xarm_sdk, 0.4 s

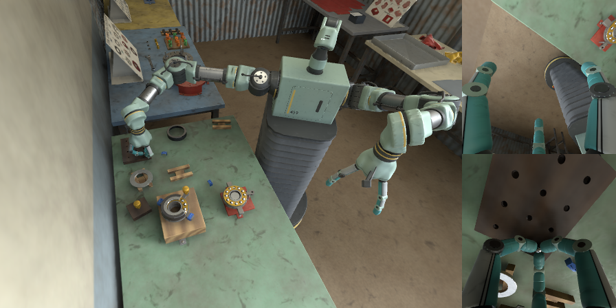R 307 -689 18, 0 0 -100, -48 88 0, 9, tips 0 -13 133, 10 6 133, -11 7 133. L 543 108 332, 0 0 -100, 0 -100 0, 142, tips 0 82 147, 71 -41 147, -71 -41 147. Base. Camera 1014 -247 928, -66 -4 -75, -15 99 7
right.set_servo_cartesian([307.1, -689.2, 18.4, -180.0, -0.2, -151.3])
right.set_gripper_position(51)
right.move_thumb(0.0, -12.5, 132.9)
right.move_index(9.5, 5.6, 133.0)
right.move_middle(-11.5, 6.8, 132.7)
left.set_servo_cartesian([542.7, 107.8, 331.6, -179.9, 0.1, 0.1])
left.set_gripper_position(850)
left.move_thumb(0.0, 82.0, 146.6)
left.move_index(71.1, -41.0, 146.5)
left.move_middle(-71.1, -41.1, 146.5)
base.move(0.0, 0.0, 0.0)

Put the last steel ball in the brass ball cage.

right.set_servo_cartesian([307.2, -688.6, 22.6, -180.0, -0.1, -151.3])
right.set_gripper_position(0)
right.move_thumb(0.0, -7.8, 130.4)
right.move_index(6.1, 3.6, 129.5)
right.move_middle(-3.8, 2.2, 129.3)
left.set_servo_cartesian([542.6, 107.5, 331.8, -180.0, 0.1, 0.1])
base.move(0.1, 0.1, 0.0)
